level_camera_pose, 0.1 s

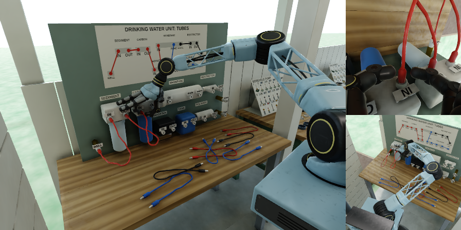R -172 391 930, -50 86 -7, -75 -47 -47, 26, tips 0 -26 158, 30 125 157, 0 23 160, -30 125 156. Base. Camera 636, -1 39 92, 100 3 0
R457598482450586493425453453026t500500500i500500500m500500500r500500500 B500500500

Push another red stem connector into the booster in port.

R458597482450586493425453453026
